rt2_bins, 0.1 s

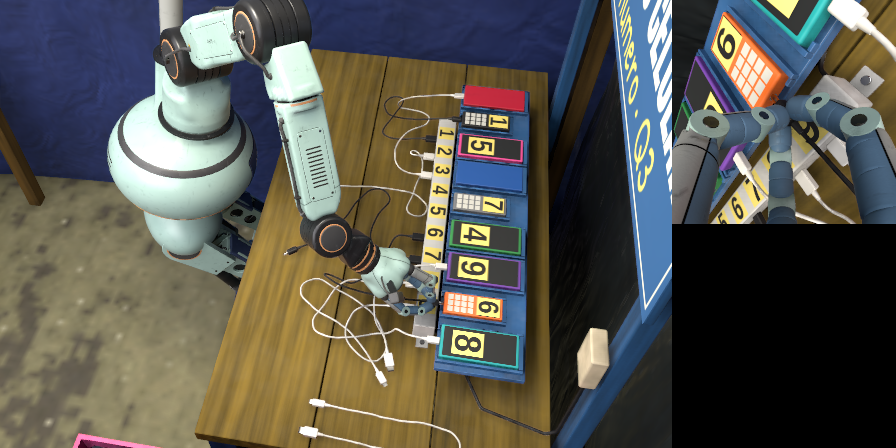R 345 -530 86, 72 -23 -65, -62 20 -76, 3, tips 0 -4 142, 11 4 146, -11 3 146. Base. Camera 81 -1226 1232, 8 61 -78, 99 -15 -1

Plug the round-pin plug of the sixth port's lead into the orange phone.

0 128 128 128 128 128 128 255 128 128 128 128 128 128 128 128 128 128 128 128
